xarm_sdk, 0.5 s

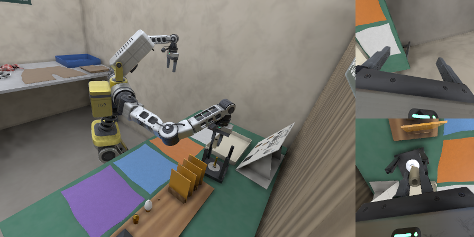R 443 -503 1056, -1 1 -100, -58 82 1, 22. L 453 190 1242, 0 0 -100, 0 100 0, 110. Base. Camera -99 -1059 1596, 41 76 -50, 91 -41 13
right.set_servo_cartesian([443.0, -502.8, 1055.8, 179.2, -0.2, -144.7])
right.set_gripper_position(173)
left.set_servo_cartesian([453.0, 189.8, 1242.4, 180.0, 0.0, -179.9])
left.set_gripper_position(850)
base.move(0.0, 0.0, 0.0)

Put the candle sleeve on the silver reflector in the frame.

right.set_servo_cartesian([499.6, -489.8, 1008.9, 180.0, 0.1, -143.4])
right.set_gripper_position(126)
left.set_servo_cartesian([452.8, 189.9, 1242.3, 180.0, 0.0, -179.9])
